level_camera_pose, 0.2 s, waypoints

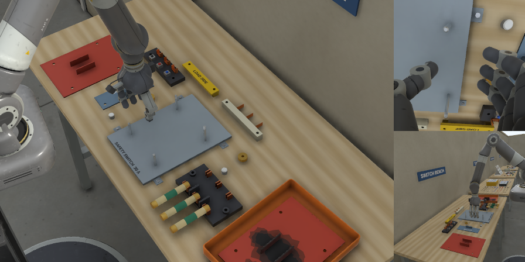R -228 1353 1285, 0 100 0, -59 0 81, 68, tips 0 -47 175, 30 44 178, 0 44 178, -30 44 178. Base. Camera 2293, -3 75 66, 100 4 0
R443838571500600500441500581068t500500500i500500500m500500500r500500500 B500500500

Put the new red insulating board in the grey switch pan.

R435839581500600501441500581069t500499500i500501500m500501500r500501500
